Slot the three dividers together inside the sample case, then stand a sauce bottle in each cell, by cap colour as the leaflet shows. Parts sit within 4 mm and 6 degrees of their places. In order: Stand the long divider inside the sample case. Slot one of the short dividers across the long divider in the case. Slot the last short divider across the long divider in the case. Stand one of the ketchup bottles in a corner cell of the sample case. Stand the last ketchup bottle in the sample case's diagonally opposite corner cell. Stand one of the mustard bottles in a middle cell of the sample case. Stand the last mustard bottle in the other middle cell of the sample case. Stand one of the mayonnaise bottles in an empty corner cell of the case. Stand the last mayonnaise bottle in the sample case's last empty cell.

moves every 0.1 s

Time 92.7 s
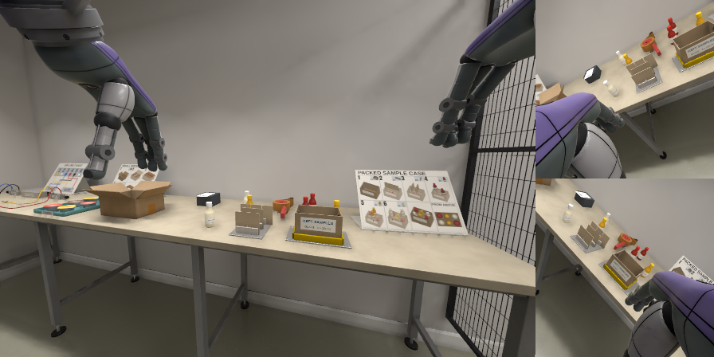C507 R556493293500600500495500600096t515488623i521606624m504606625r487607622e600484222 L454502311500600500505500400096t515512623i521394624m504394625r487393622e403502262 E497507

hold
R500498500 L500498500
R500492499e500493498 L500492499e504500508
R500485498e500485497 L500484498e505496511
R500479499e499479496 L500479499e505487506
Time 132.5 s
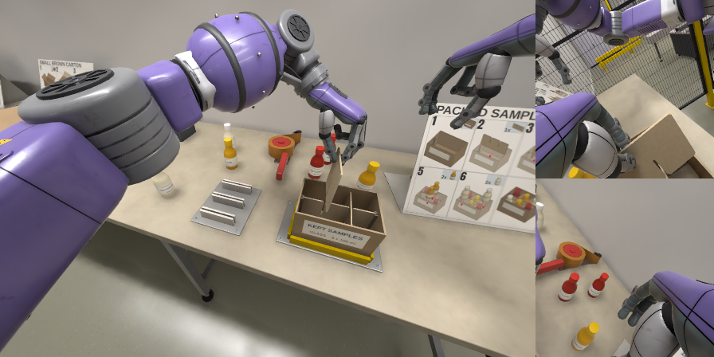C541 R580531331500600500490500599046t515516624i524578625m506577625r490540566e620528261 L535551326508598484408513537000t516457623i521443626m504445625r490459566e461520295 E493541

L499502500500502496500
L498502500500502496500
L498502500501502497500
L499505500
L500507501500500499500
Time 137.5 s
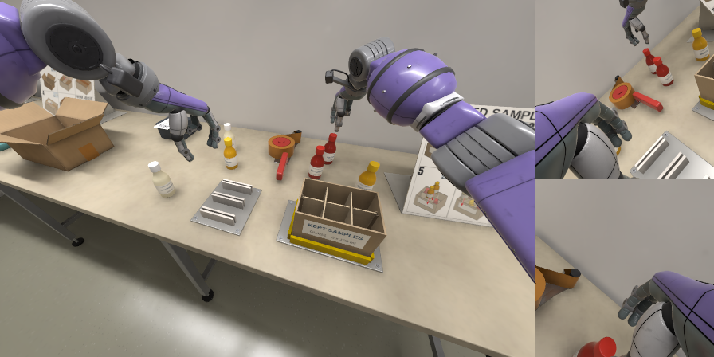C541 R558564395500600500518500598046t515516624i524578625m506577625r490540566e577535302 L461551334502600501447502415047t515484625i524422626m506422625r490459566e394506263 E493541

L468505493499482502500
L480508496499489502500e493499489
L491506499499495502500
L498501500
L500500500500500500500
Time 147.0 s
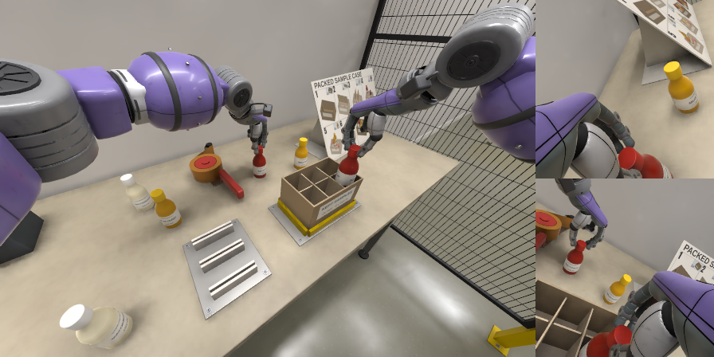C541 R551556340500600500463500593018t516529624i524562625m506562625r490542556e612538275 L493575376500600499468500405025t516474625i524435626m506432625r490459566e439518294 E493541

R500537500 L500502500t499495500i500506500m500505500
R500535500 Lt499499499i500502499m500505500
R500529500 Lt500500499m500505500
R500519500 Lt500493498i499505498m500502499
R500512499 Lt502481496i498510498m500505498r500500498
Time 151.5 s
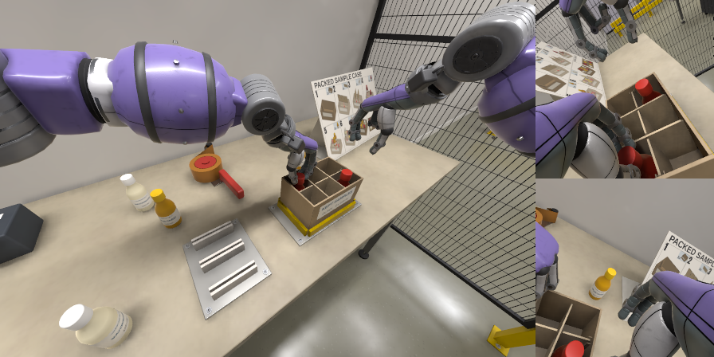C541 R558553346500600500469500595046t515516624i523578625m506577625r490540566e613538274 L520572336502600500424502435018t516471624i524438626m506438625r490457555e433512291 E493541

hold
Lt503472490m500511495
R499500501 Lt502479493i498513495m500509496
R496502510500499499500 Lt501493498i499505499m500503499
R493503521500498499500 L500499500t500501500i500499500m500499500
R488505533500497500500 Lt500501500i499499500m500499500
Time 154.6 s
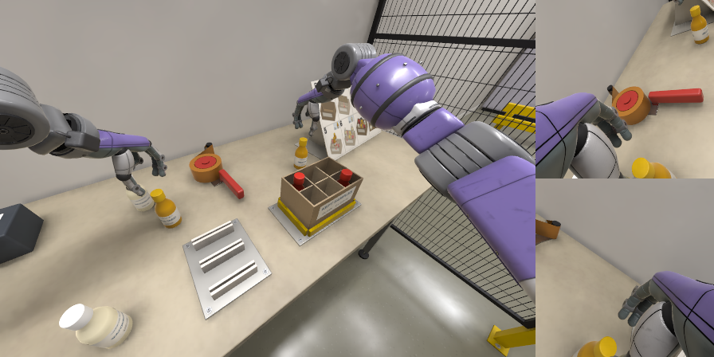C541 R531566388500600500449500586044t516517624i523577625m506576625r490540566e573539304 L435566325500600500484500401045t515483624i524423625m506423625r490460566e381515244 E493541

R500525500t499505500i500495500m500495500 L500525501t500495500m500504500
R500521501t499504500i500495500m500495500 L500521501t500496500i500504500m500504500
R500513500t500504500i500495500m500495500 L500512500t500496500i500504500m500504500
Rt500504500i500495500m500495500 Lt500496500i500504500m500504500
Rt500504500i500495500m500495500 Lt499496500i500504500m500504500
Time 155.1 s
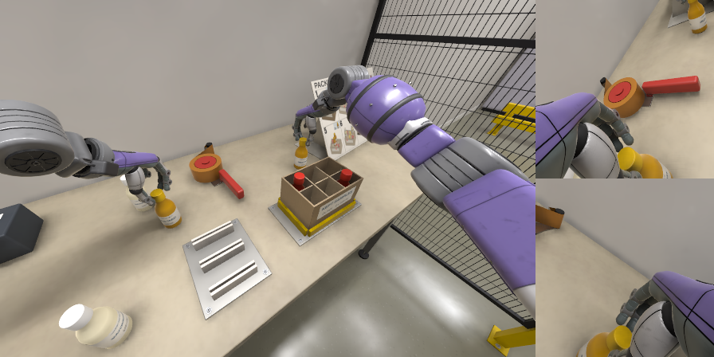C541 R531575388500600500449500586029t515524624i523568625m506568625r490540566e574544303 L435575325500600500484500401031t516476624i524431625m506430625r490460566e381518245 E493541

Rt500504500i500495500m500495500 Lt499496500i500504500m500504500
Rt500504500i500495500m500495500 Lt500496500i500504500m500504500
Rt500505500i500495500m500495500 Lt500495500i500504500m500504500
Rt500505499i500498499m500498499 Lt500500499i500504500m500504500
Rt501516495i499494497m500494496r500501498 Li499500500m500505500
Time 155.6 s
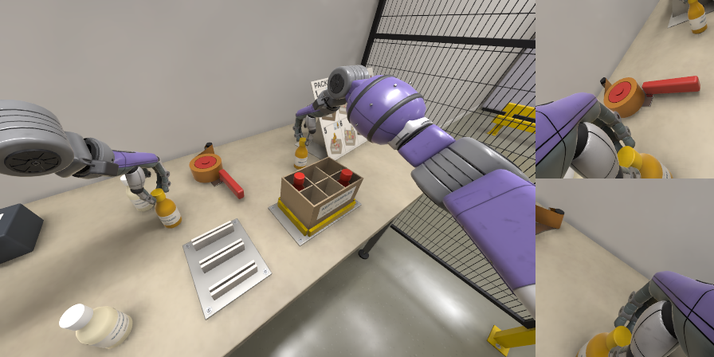C541 R531575388500600500449500586021t515527625i524563626m506563626r490540566e574544303 L435575325500600500484500401022t515473625i524436625m506436625r490460566e381518245 E493541

Rt503526491i498489496m500489495r500500497 Lt501489497i499503499m500503498r500500499
Rt503527489i498487495m500487494r500500497 Lt502477494i498508498m500506497r500500497
Rt503527490i498486495r500500497 Lt502476493i499509497m500507496
Ri498485495m499486494r500500497 Lt502481494r500500497
R500498500r500500497 L500499500m500509496r500500497
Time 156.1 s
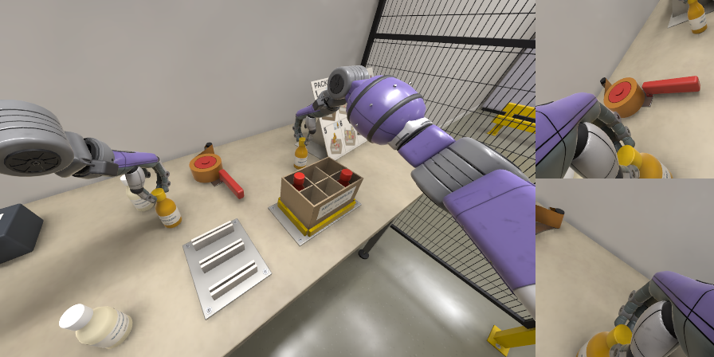C541 R531575388500600500449500586018t515529624i524563625m507563625r490540561e574544303 L435575325500600500484500401019t515470624i524436625m506436625r490460563e380518245 E493541

R500490500r500501497 L500490500t502481494i498510497
R500480500 L500479500r500500497e501491498
R500468500r500501497 L501467500t502478492i498512496m499511495e502486498
R501459499 L503459501501501500500t503475491i498513496m499512495r500499497e503483498
R501452500 L509453503500502500500t503474490i498514495e506486506
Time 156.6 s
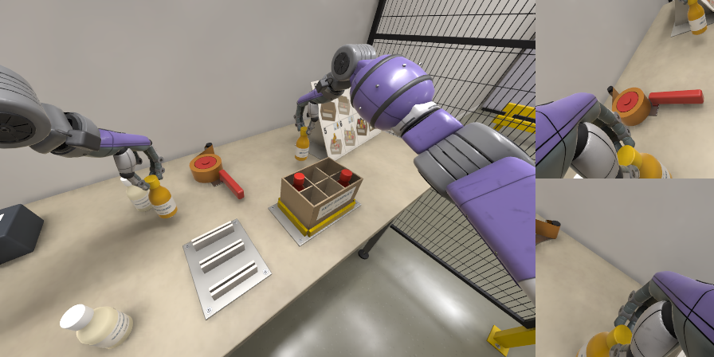C541 R531563388500600500449500586018t515529624i524563625m506562625r490542557e573537304 L435562325500600501484501401019t515470624i524436625m506436625r490459558e381513244 E493541

R502449499r500501499 L516451505500504500500r500499498e509487513
R512452496500503500500 L526456507500506500500r500499499
R524457493500505500500 L536462510500508500500r500499499
R538473489500508500500 L545474513500510500500e522488533
R546487485500510501500 L550485515500512500500e525492535
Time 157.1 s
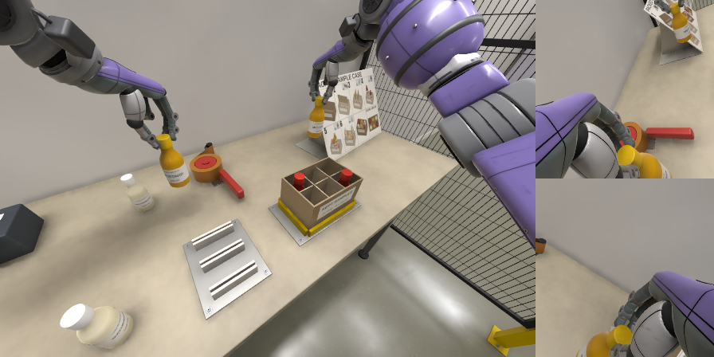C541 R541540385500600500455500589018t515529624i524563625m506562625r490543556e576526303 L451540330500600500471500404018t515469624i524436625m506436625r490458556e390505256 E493541

R548496480499510501500e541506482 L551494515500512500500e528491534
R545499474499510500500e543507477 L552497514501512500500e530492532
R540499466500509500500 L552498512501512500500e531494530
R535500461500508500500 L553499509500512500500e532496528
R531499459499508500500 L553499506500513499500e533496525
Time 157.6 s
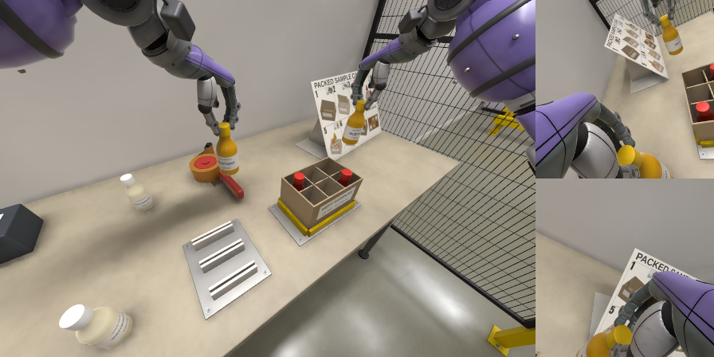C541 R564539369500600501472499596018t515529624i524563625m506562625r490543556e599530289 L480538337499600500450500414018t515469624i524436625m506436625r490458556e407500273 E493541

R529499458499507500500 L554500504500513499500e535498524
R525499463499506500500 L553499501501513499500e535499521
R520499469499505501500 L553500498501513500500e536500519
R515500477499504501500 L553500496500513500500e537501517
R510499485499503500500 L552499494501513499500e537502515
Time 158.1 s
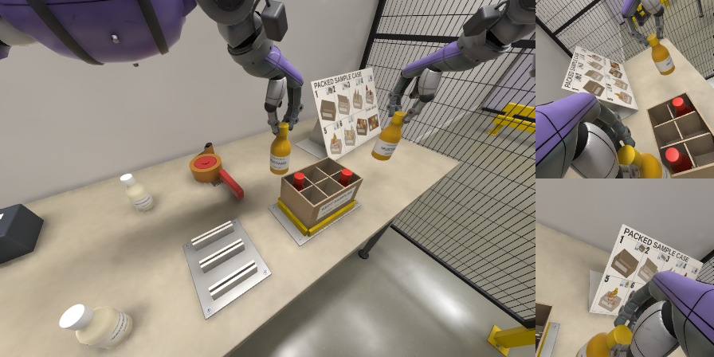C541 R577539351499600501484499599018t515529624i524563625m506562625r490543556e614531273 L510539337499600500430500429018t515469624i524436625m506436625r490458556e427500285 E493541

R505499491 L553500492501513499500e539502513
L551499491500512499500e539502510
L545500492500511500500e537504508
L537502494500509500500e532506506
L524506496501506499500e519506504
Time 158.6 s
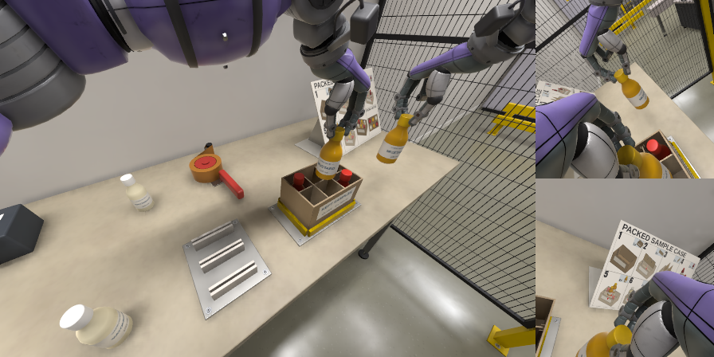C541 R578539348500600500485500599018t515529624i524563625m506562625r490543556e615531271 L536539333500600500416500446018t515469624i524436625m506436625r490458556e448502290 E493541

R500499500 L511510498501503499500e506505502
L504507499
hold
L500500499500500500500
hold
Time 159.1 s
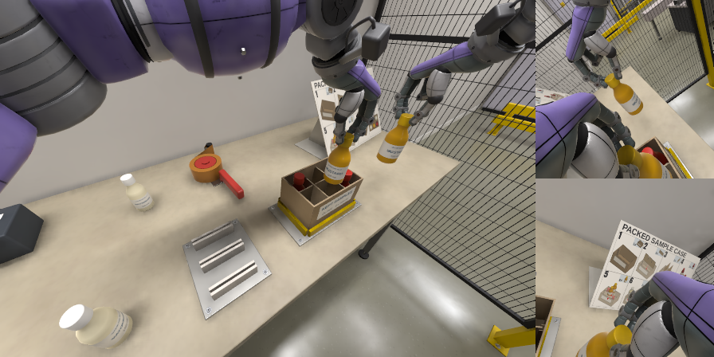C541 R578539348500600500485500599018t515529624i524563625m506562625r490543556e615531271 L539542332500600501414501449018t515469624i524436625m506436625r490458556e450503291 E493541

L500501500
L500508500
L499517500499500500500
L499525500
L500530500
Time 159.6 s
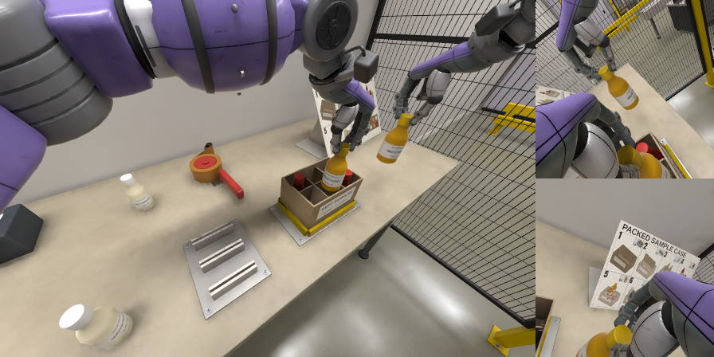C541 R578539348500600500485500599018t515529624i524563625m506562625r490543556e615531271 L539549332500600500414500449018t515469624i524436625m506436625r490458556e449507292 E493541

L500535499e497514504
L500538499e498515504
L499537500e500514504
L500530500e498515503
L500521500e500512503
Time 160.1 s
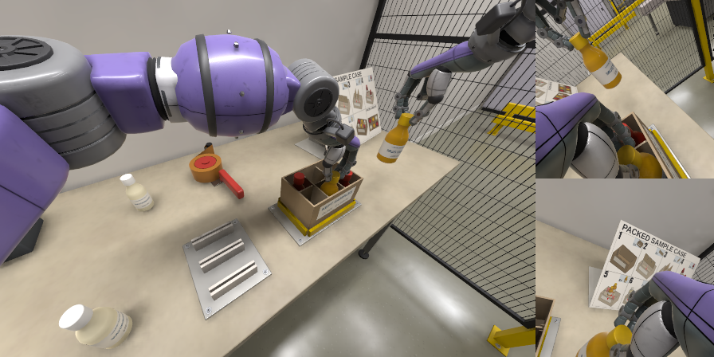C541 R578538348500600500485500599018t515529624i524563625m506562625r490543556e615531271 L539569332500600500414500449018t515469624i524436625m506436625r490458556e448515294 E493541

L500513499e500506501
L500505499
hold
Lt503475491i497515495m499513495r500499500
hold
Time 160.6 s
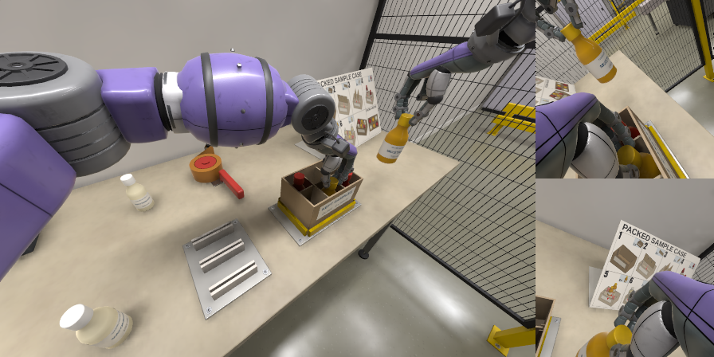C541 R578539348500600500485500599018t515529624i524563625m506562625r490543556e615531271 L539572332500600500414500449018t515469624i524436625m506436625r490457556e448517295 E493541

L500501500t502481494i498511496m500509496
L500500500t501493498i500504499m501503499
Lt500500499i501499500m501499500r500501500
L500499500t500501500i501498500m500498500
R498499500 L500496500t500501500i500498500m500498500
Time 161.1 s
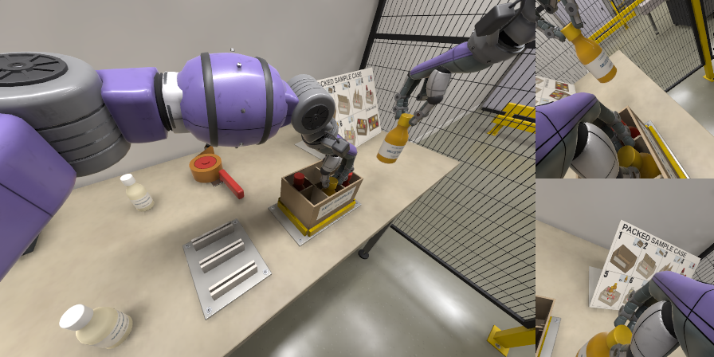C541 R578539348500600500485500599018t515529624i524563625m506562625r490543556e615531271 L539572332500600500414500449022t515472624i524434625m506435625r490458556e448517295 E493541

R490499499500498500500 L500487500t500501500i500498500m500498500
R481499498500495500500 L497478501t500506500i500495500m500494500r500500501
R470499497500492500500 L481479505500496500500t500512500i500489500m500489500r500501505
R462500497500491500500 L464486508500492500500r500502506e472487494
R453500496500489500500 L453493511500489500500r500502506e465489492
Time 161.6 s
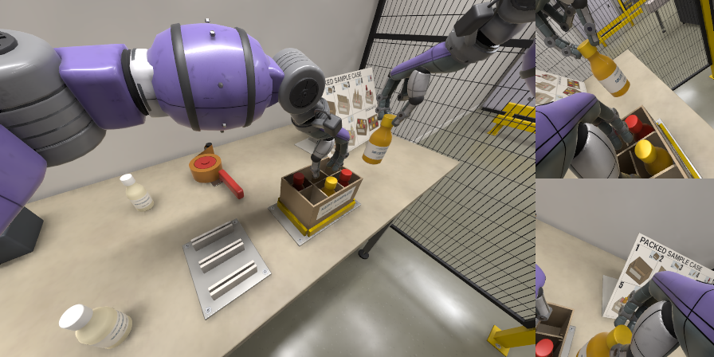C541 R566539347500600500474500597018t515529624i524563625m506562625r490543556e611532276 L531564334500600500417500444043t515482624i524424625m506424625r490459560e441512293 E493541

R449499495500488500500 L449498512500488500500t500502500r500501505e461495490
R448499495500488501500 L447500513500488501500e461497488
R451500496500488501500 L448501512500488501500e465497487
R457500496500489500500 L449501511500488500500r500500501e467498486
R464501496500491500500 L448501511499488500500
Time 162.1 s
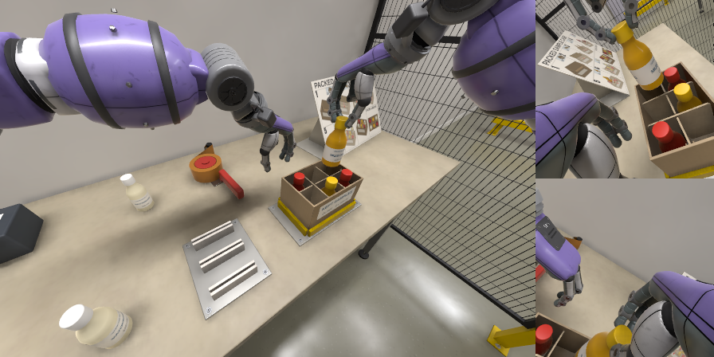C541 R539539345500600500454500589018t515529624i524563625m506562625r490543556e601532288 L503563341500600500433500426047t515484624i524422625m506422625r490460565e421510286 E493541

R476506498500494500500 L447500509499488500500
R489510499 L448501507500488501500
R496508499 L447501506500488501500e471500480
L447500504500488501500e472499478
R500500500 L447500502500488500500e473501477
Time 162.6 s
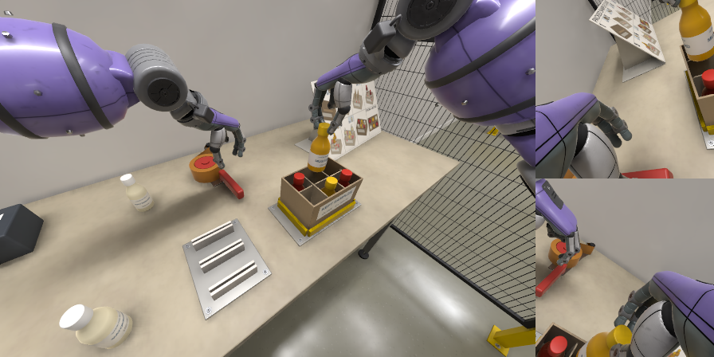C541 R532542344500600500449500586018t515529624i524563625m506562625r490543556e598534290 L473564345500600500452500412047t515484624i524422625m506422625r490460566e404511275 E493541

L446501500500488500500e474503476
L448500498500488501500e476502475
L447501496499488501500
L448501495500488500500
L447501494500487500500
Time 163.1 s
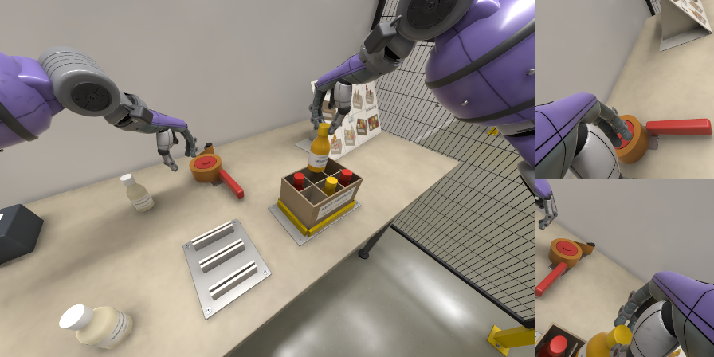C541 R532542344500600500449500586018t515529624i524563625m506562625r490543556e598534290 L443564344500600500474500404047t515484624i524422625m506422625r490460566e390514261 E493541

R500499500 L448501493499488501500e483504474
L447500492500488501500e485503474
L450500492500488500500e487504476
L454501493500489500500
L464501495500492501500
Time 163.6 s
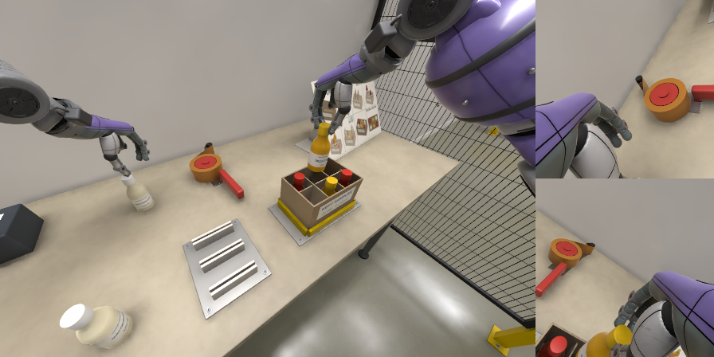C541 R532542344500600500449500586018t515529624i524563625m506562625r490543556e598534290 L415565340500600500496500400047t515484624i524422625m506422625r490460566e382517247 E493541

L475501497499495501500
L488500499500497500500
L496500500
hold
hold
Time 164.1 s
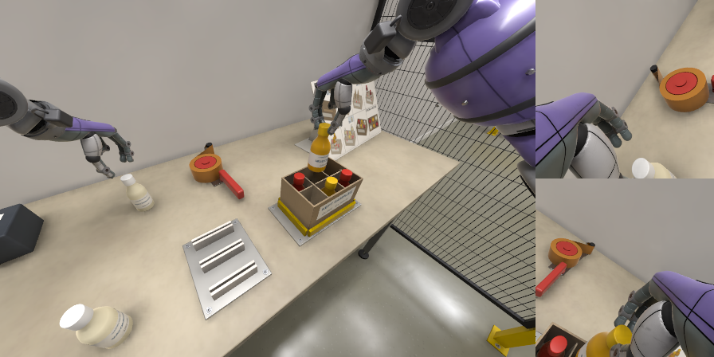C541 R532542344500600500449500586018t515529624i524563625m506562625r490543556e598534290 L408565339500600500501500400047t515484624i524422625m506422625r490460566e380518245 E493541

R499509500 L500511500t500495500i500505500m500505500
R499519500501499500500 L500521500
R500526501 L499523500i500505500m500505500
R500529500 L500520500t500496500i500505500m500505500
R500535500 L500512500m500505500
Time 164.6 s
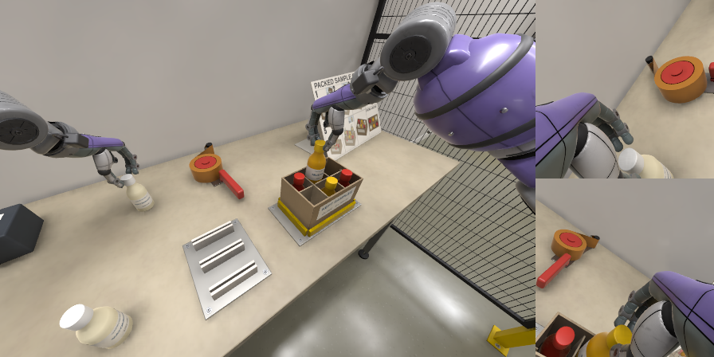C541 R532555345500600501448499585018t515529624i524563625m506562625r490543556e600540288 L408575339500600500501500400034t515478624i524430625m506430625r490460566e380521245 E493541

R500538500 Lt500497500i500504500m500505500
R500535500 Lt500496500i500504500m500505500
R500530499 Lt500496500i500504500m500505500
R500521500 Lt500496500i500504500m500505500
R500513500 Lt500496500i500504500m500505500
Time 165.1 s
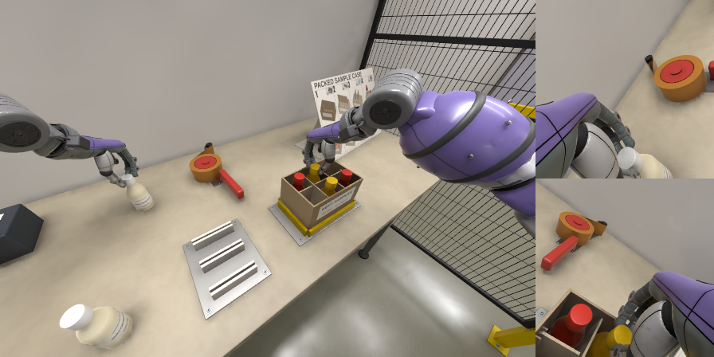C541 R532571345500600501448499586018t515529624i524563625m506562625r490543556e603547283 L408575339500600500501500400023t515474624i524436625m506437626r490460566e380522245 E493541

R500505500 Lt500501500i500504500m500499500
Rt504527490i497485495m500488495r500501500 Li499505500m500499500
Lt500493499i499502500m500504499
Lt501482496i499505498m500509497r500499498
Lt502481495i499505498m500509497r500500497
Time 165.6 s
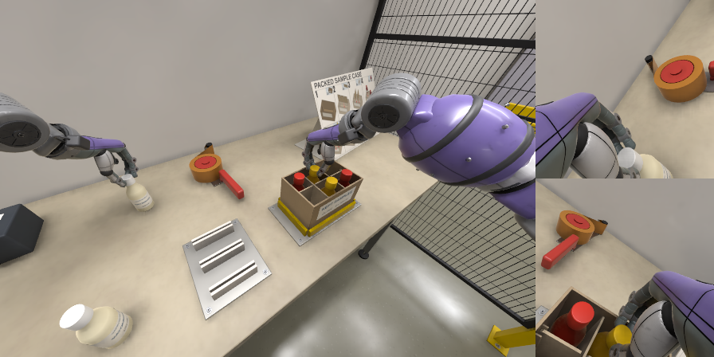C541 R532572345500600501448499586018t516529624i523563625m507562625r490543556e603548283 L408575339500600500501500400020t515472624i524438625m506437626r490460565e380522245 E493541

Lt502481494i499508497m499510496r500500497
R500500500t502521493i498489496m499491496 L500498500t502480494i498509497r500500497
Rt501507498i499496499m500497499 L500490500m499511495r500500497
R500499500t500499500i500501500m500501500 L501479500r500500497
R500498499t500499500i500501500 L502467500t502478493i499511497m500512495r500499497e502487500
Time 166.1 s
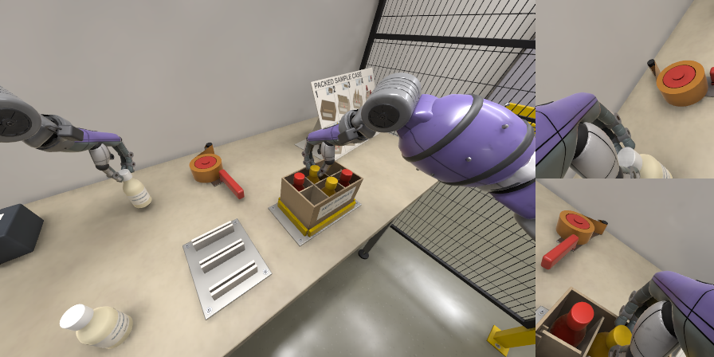C541 R532572345500600501448499586022t516527624i523564625m506563625r490543556e603548283 L409569339500600500501500400019t515472624i523438625m505438625r490460560e380521245 E493541

R500496499t500499500i500502500m500502500 L504457500500501501500t502477492i499511496m500512495r500499497e503484501
R500487500t500498500i500502500m500502500 L511451501500503501500t502474490i498512495m500514494e505482504
R502479499500501500500t500495500i500505500m500507500r500499501 L519452502499505500500t502473490i497513495r500499498e508481509
R514475492500504500500t500490500i500510500m500511500r500499505e509485495 L530455503500508500500e511480514
R527477485499507500500t500491500i500510500m500511500r500499505 L540464504500510500500r500499499e513482517
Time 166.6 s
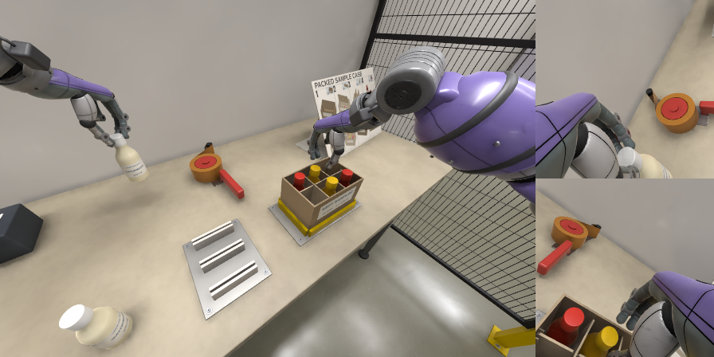C541 R536563342500600501452499588038t516520624i523573626m506573625r490542559e605544283 L419544340499600500492500400018t515471624i523438625m506438625r490458556e384511248 E493541

R537480479499510500500r500499505 L548475504500512500500e515485521
R541484477500511500500r500499505 L552484505500513500500e516488522
R541487477500510500500t499499500r500499504 L553493504500513500500e517490522
R537488479499510500500r500499503 L554498504500514499500e518492522
R529491484499508500500 L556499502500514499500e520492523
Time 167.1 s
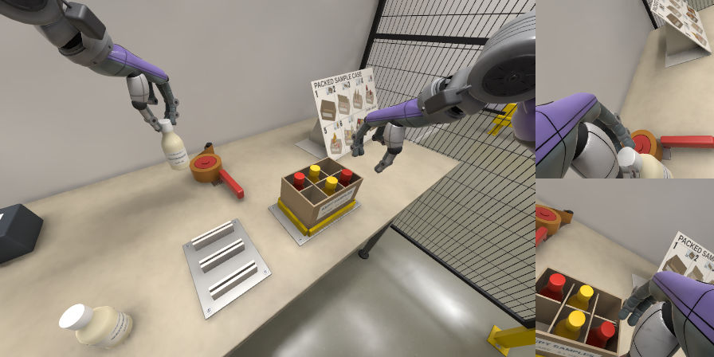C541 R557554330500600501470499595047t515516624i523577625m506578625r490541565e618535265 L448539342499600500467500406018t515471624i523438625m506438626r490458556e393504260 E493541

R520494489499505500500 L555499500500514500500e520494522
R510497494 L555500498500514500500e521496522
L554501495500514499500e523495521
L554499493500514499500e523495519
L555499490500513500500e525495519
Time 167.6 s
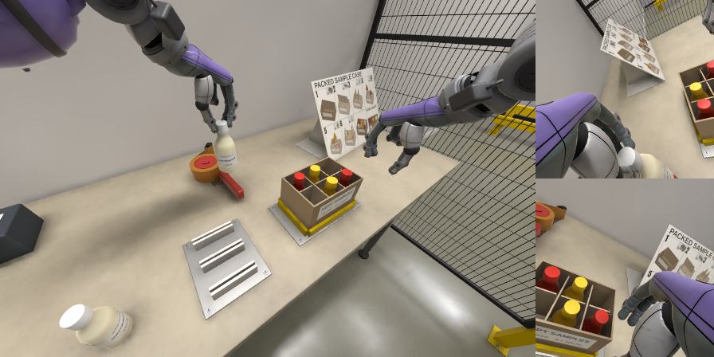C541 R560553328500600500472500596047t515516624i523577625m506578625r490540566e621533260 L478539340499600500443500418018t515471624i523438625m506438626r490458556e405501272 E493541

L553499488500513500500e525495517
L552500486500513499500e526496516
R500500500 L553499484500513499500e528495515
L553499483500513500500
L552499483500513500500
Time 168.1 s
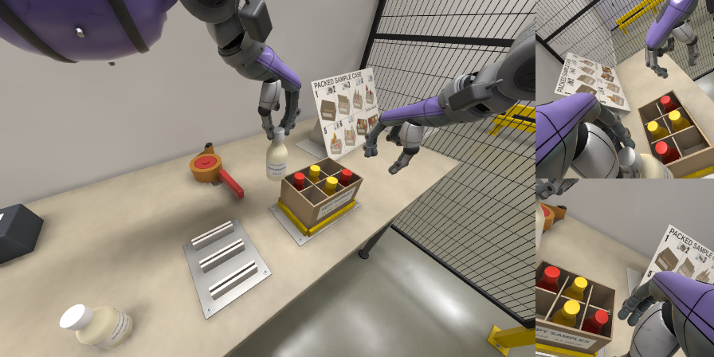C541 R560553328500600500472500596047t515516624i523577625m506578625r490540566e621533260 L508539331499600500425499434018t515471624i523438625m506438626r490458556e421498282 E493541

L549500484500513499500
L545500486500512499500e530500511
R500500500 L537502488500509499500e528498508
L524506492500506500500
L512510496t501474490i498513496m499515493r500499499
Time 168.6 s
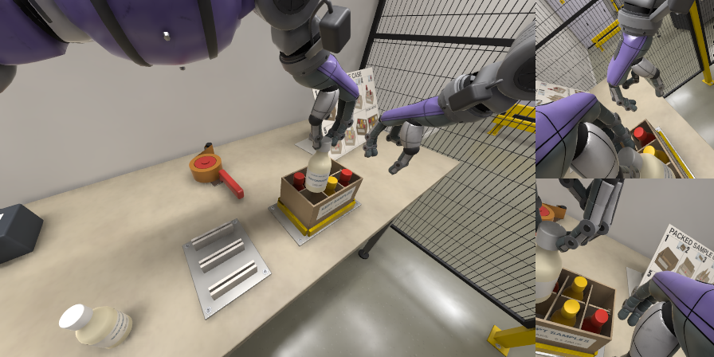C541 R560553328500600500472500596047t515516624i523577625m506578625r490540566e620533260 L527541325499600500414499448018t515471624i523438625m506438626r490457556e436499287 E493541

L504507499501501499500
hold
hold
hold
L501509499499500500500
